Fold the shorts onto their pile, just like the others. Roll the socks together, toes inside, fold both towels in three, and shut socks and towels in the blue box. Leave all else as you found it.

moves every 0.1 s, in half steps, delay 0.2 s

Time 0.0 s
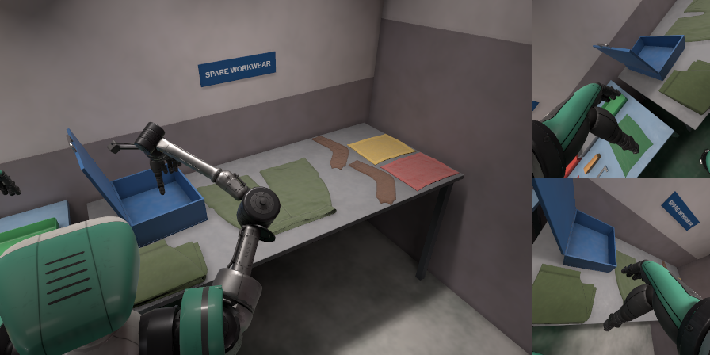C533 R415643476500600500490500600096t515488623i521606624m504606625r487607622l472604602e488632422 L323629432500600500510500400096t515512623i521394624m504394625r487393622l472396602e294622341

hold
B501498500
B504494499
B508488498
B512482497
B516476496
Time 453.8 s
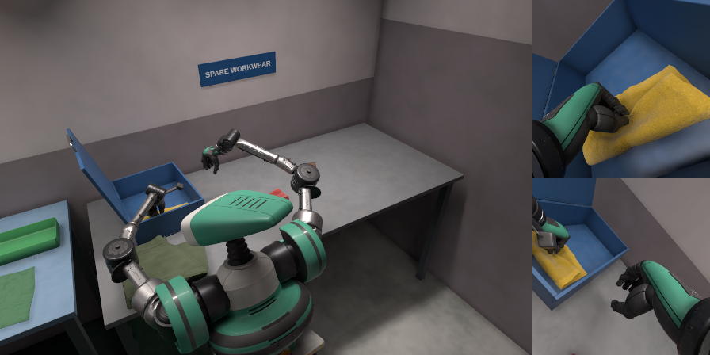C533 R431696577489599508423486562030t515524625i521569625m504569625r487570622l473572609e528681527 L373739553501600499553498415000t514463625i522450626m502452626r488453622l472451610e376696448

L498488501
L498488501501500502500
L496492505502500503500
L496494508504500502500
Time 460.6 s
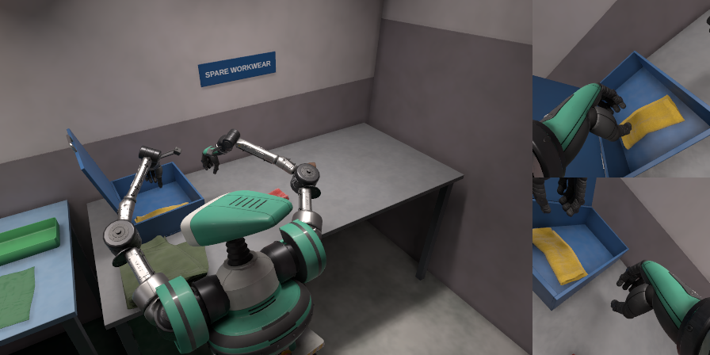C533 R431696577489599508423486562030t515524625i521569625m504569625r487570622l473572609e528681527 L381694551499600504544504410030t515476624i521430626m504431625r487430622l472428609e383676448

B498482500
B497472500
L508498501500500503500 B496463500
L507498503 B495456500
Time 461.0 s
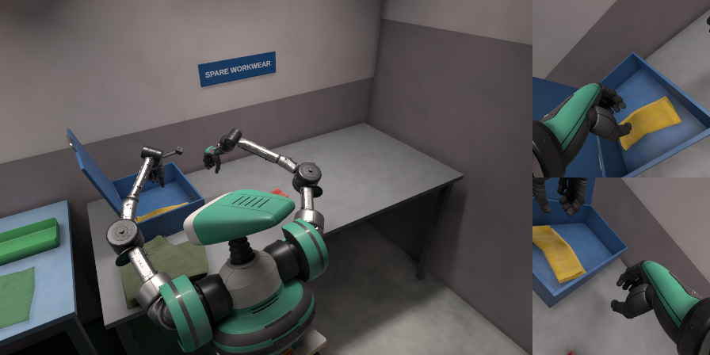C533 R438696581489599508423486562030t515524625i521569625m504569625r487570622l473572609e534681530 L388694555499600504544504410030t515476624i521430626m504431625r487430622l472428609e388676451

B494449500
B494443500
B493438500
B493435500
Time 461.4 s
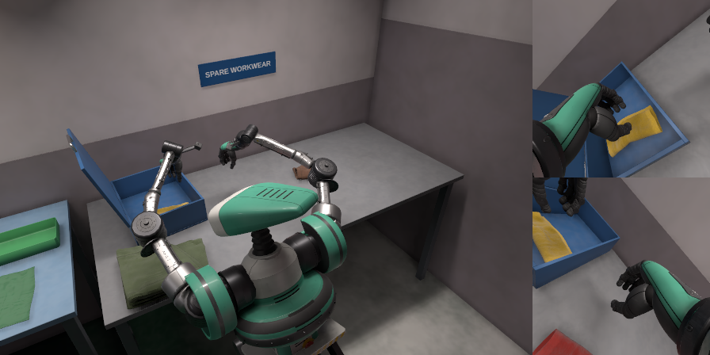C533 R457696590489599508423486562030t515524625i521569625m504569625r487570622l473572609e552681539 L407694564498600504544504410030t515476624i521430626m504431625r487430622l472428609e406676460

B493434499
B493434499
B493435500
B493437500
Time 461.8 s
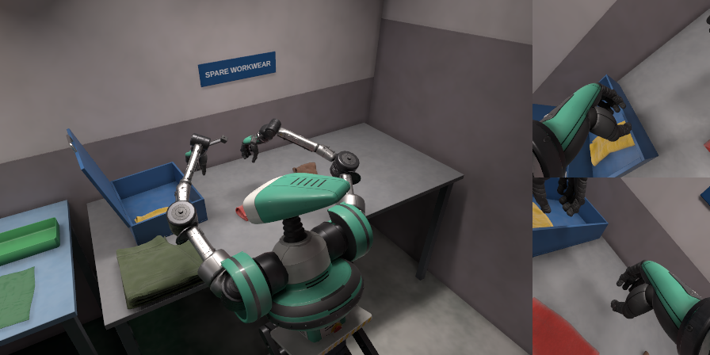C533 R479696602489599508423486562030t515524625i521569625m504569625r487570622l473572609e576681552 L429694576498600504544504410030t515476624i521430626m504431625r487430622l472428609e430676472

B493441500
B494447500
B495454500
B496462500
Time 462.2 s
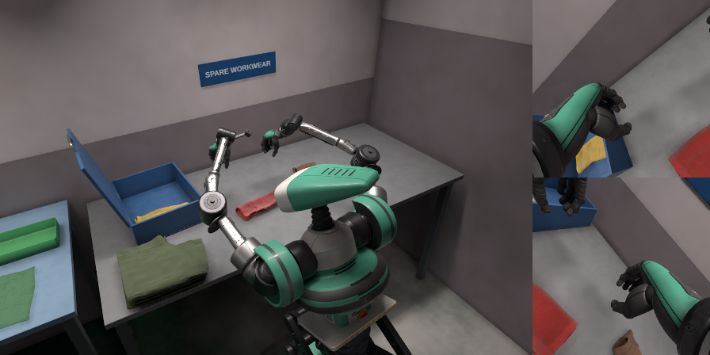C533 R503696614489599508423486562030t515524625i521569625m504569625r487570622l473572609e597681563 L453694588498600504544504410030t515476624i521430626m504431625r487430622l472428609e452676483

B496470500
B498480500
B499489500
hold
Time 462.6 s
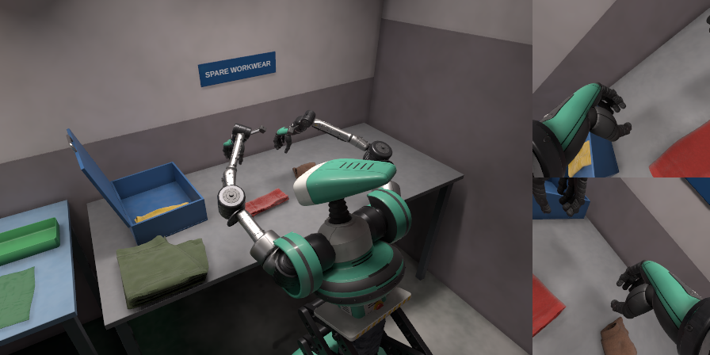C533 R513696619489599508423486562030t515524625i521569625m504569625r487570622l473572609e609681568 L463694593498600504544504410030t515476624i521430626m504431625r487430622l472428609e463676489

hold
hold
hold
hold
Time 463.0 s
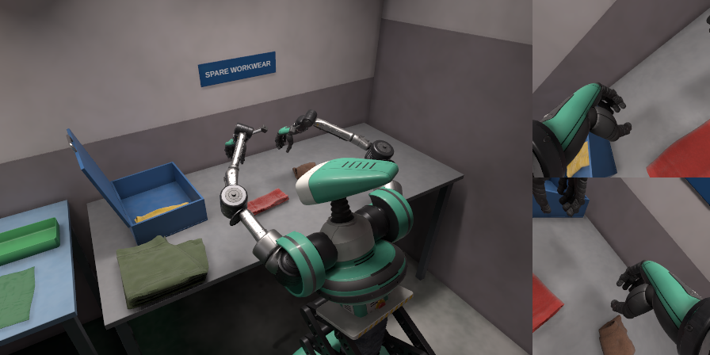C533 R512696619489599508423486562030t515524625i521569625m504569625r487570622l473572609e610681569 L462694593498600504544504410030t515476624i521430626m504431625r487430622l472428609e464676490

hold
hold
R499498496 L499500496m500499500
R497500482500498500500t500494500i500506501m500506501r500506500l500506500 L504500482501502502500t500506500i500494500m500494500r500494500l500494500
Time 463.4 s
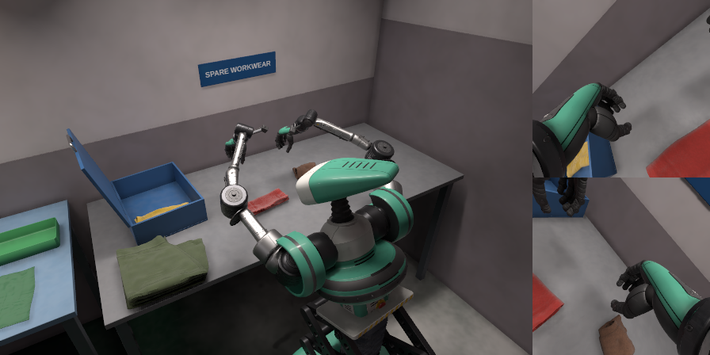C533 R513696619489599508423486562030t515524625i521569625m504569625r487570622l473572609e610681569 L462694593498600504544504410030t515476624i521430626m504431625r487430622l472428609e464676490

R494500467499496498500i500506501 L506504464503504500500
R488504449499492498500i500505500m500505500 L511508443504508502500
R486506436499490498500 L512516430506510501500
R485516427500490500500 L516524422506510501500
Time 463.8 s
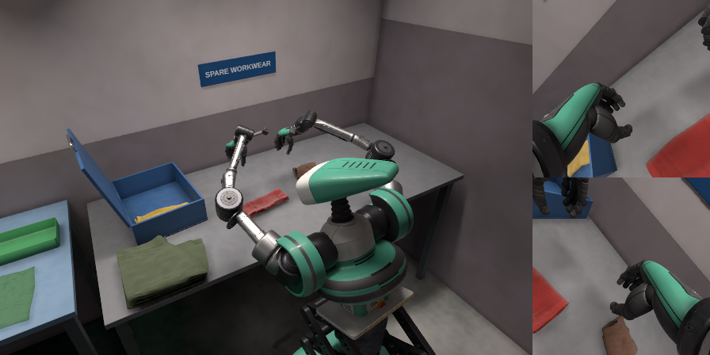C533 R511697611490599507420487559041t515519625i521575626m504575625r487576622l472577609e611681569 L464695585497600506541507409042t515481624i521425626m504425625r487424622l472422609e457678483

R485522424500490500500 L517530421506512501500e444518422
R486528426500490500500 L521534426507512503500
R489532429500492500500 L521538433507512503500
R491538435501492502500 L523540442506512501500
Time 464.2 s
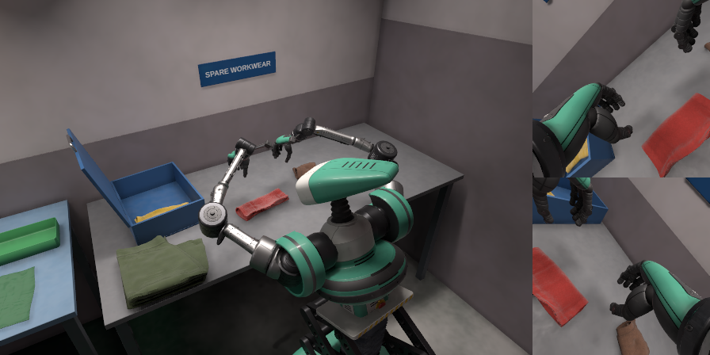C533 R508702596489599507416487553042t515519625i521575625m504576625r487576622l472577609e614683569 L467702570496599512533513407042t515482624i521425626m504425625r487424622l472422609e446682468

R493544441502494503500 L523544449503512500500
R494552447502494506500 L523550457503510500500
R494558450502494506500 L524560461506510501500
R496564456502494506500e514516500 L522564469506510501500
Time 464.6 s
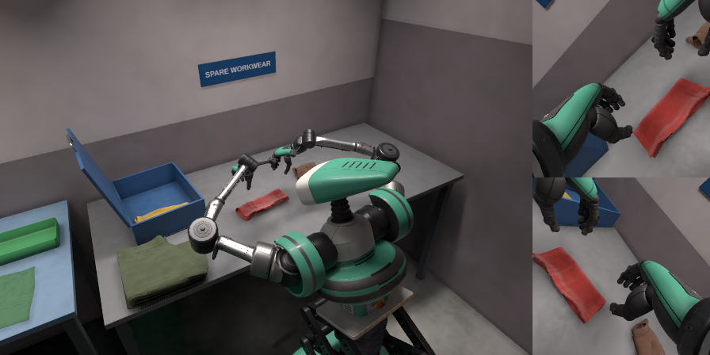C533 R506711585486599509415483549042t515519625i521575625m504576625r487576622l472577609e617686569 L472711560496599516526516405042t515482624i521425626m504425625r487424622l472422609e441687457

R496562463503496505500 L520562476506508501500
R497552472503496505500 L516552484506506501500
R499542481 L512542489503506500500e494514482
R500524490 L507524495503504500500
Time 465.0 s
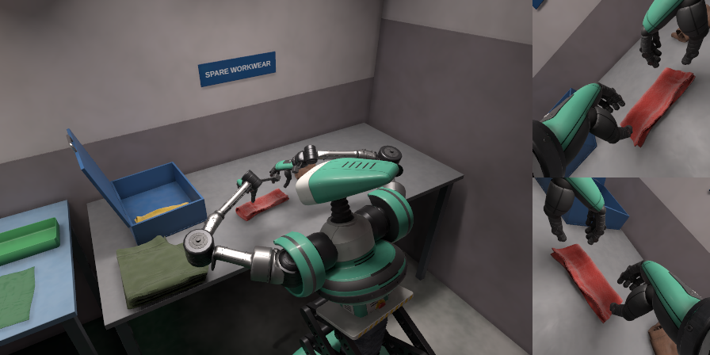C533 R506723578482598510414479546042t515519625i521575625m504576625r487576622l472577609e620689569 L476723556496598520521521404042t515482624i521425626m504425625r487424622l472422609e438694451

L503508498
R500500500 L502500499500500500500
hold
hold
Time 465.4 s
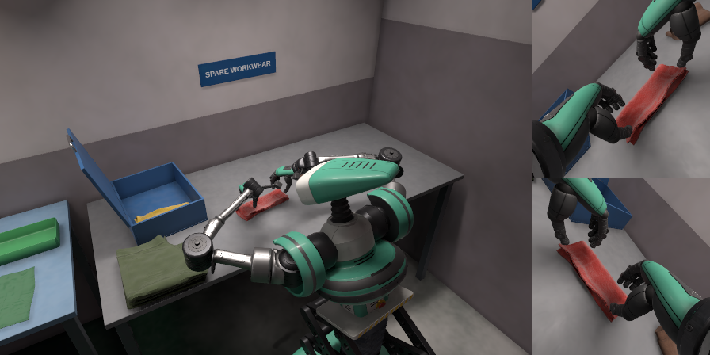C533 R505725577482598510414479546042t515519625i521575625m504576625r487576622l472577609e620690569 L476725555496598521520521404042t515482624i521425626m504425625r487424622l472422609e438694450

R500506500 L500506500
R500516500 L499516498
R500528500 L499528498
R500536500500500503500 L498536501
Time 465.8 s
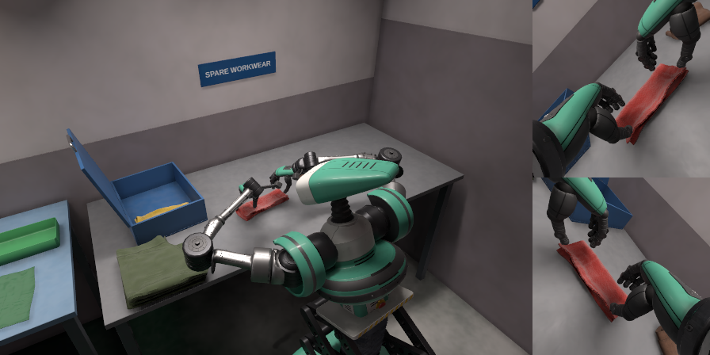C533 R505727577482598510414479546042t515519625i521575625m504576625r487576622l472577609e620691569 L476727555496598521520521404042t515482624i521425626m504425625r487424622l472422609e438695450

R500540500 L498542501
R500542500 L500542500
R500540500 L499540498
R500540500 L499538498
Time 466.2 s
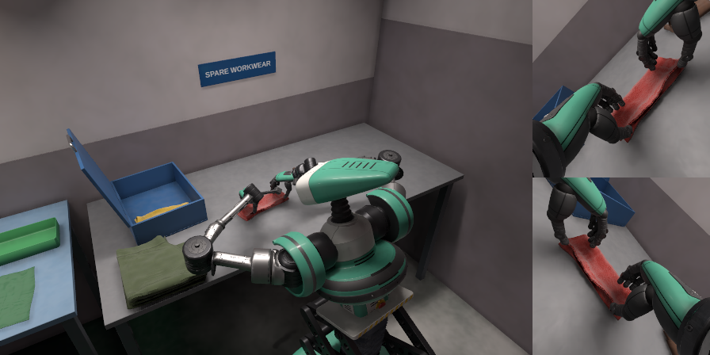C533 R505736577481598510414479546042t515519625i521575625m504576625r487576622l472577609e621694570 L476735556496598520520521404042t515482624i521425626m504425625r487424622l472422609e437698449

R500532500 L500532500e500506500
R500522500 L502524499
R500510500
L500504500
